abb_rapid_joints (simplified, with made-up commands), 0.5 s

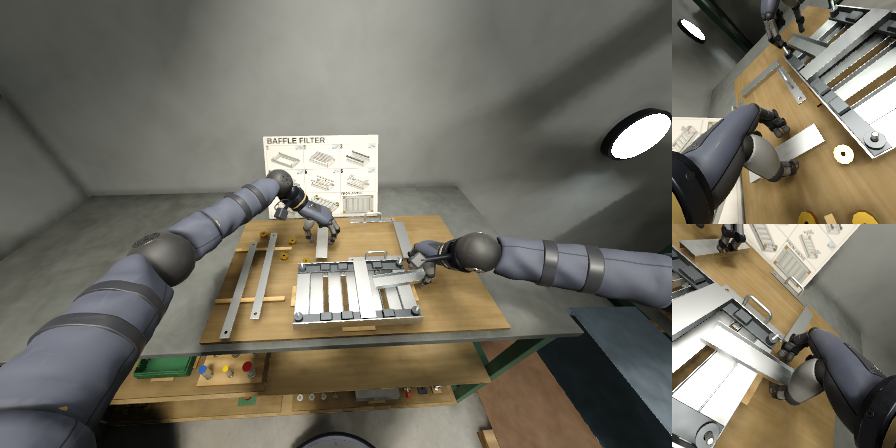R joints 92 62 -109 120 47 -54 66, 512 -229 903, 1 0 -100, 99 16 1, 45, tips 15 17 125, 24 76 126, 6 77 126, -10 40 66, -21 39 60. L joints 76 15 -75 48 105 -71 -65, 645 44 901, 0 0 -100, 0 100 0, 45, tips 15 -17 124, 24 -76 125, 6 -76 125, -9 -41 66, -21 -39 60. Torso joints 684. Base. Camera 135 -1 1404, 76 0 -65, -1 -100 0
T_ROB_R: MoveAbsJ [91.5,62.0,-108.8,120.5,46.5,-54.3,66.1], v10, fine, tool0;
T_ROB_R: g_MoveTo 44.7;
T_ROB_R: Set_thumb [14.8,16.7,124.6];
T_ROB_R: Set_index [23.9,76.3,125.9];
T_ROB_R: Set_middle [6.4,76.5,125.5];
T_ROB_R: Set_ring [-10.1,40.2,65.9];
T_ROB_R: Set_little [-21.1,39.1,59.8];
T_ROB_L: MoveAbsJ [75.7,15.0,-74.9,47.7,105.3,-71.0,-64.8], v10, fine, tool0;
T_ROB_L: g_MoveTo 44.7;
T_ROB_L: Set_thumb [15.1,-16.6,124.2];
T_ROB_L: Set_index [23.8,-76.4,125.4];
T_ROB_L: Set_middle [6.1,-76.3,125.3];
T_ROB_L: Set_ring [-9.5,-40.6,66.2];
T_ROB_L: Set_little [-21.2,-39.3,59.6];
Set_torso [683.5];
Set_base [0.0,0.0,0.0];

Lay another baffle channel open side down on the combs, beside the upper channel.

T_ROB_R: MoveAbsJ [90.4,61.7,-108.9,120.0,45.1,-53.8,66.9], v20, fine, tool0;
T_ROB_R: g_MoveTo 44.5;
T_ROB_R: Set_thumb [15.0,16.7,124.6];
T_ROB_R: Set_index [23.8,76.1,125.9];
T_ROB_R: Set_middle [6.4,76.6,125.5];
T_ROB_R: Set_ring [-10.0,40.4,66.6];
T_ROB_R: Set_little [-21.6,39.1,60.0];
T_ROB_L: g_MoveTo 44.4;
T_ROB_L: Set_thumb [15.4,-16.7,124.5];
T_ROB_L: Set_index [23.7,-76.3,125.6];
T_ROB_L: Set_middle [6.1,-76.5,125.4];
T_ROB_L: Set_ring [-9.5,-40.6,65.5];
T_ROB_L: Set_little [-21.0,-39.3,59.7];
